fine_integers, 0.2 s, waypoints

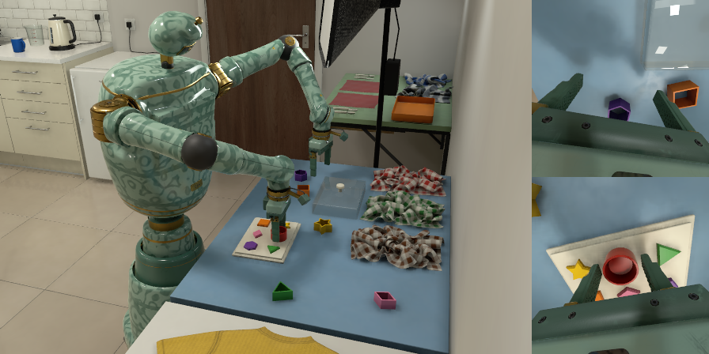R 469 -8 816, 0 0 -100, 25 -97 0, 62. L 394 438 840, 0 0 -100, 0 -100 0, 110. Base. Camera 1144 -1174 1638, -47 77 -43, 86 52 -2
46891,-757,81625,-31120,-3999,64,6217,39426,43760,83996,-31414,3,5,11000,0,0,0

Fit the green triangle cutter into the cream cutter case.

46935,-740,82774,-31123,-4013,52,6217,39423,43765,83992,-31411,3,-3,11000,0,0,0
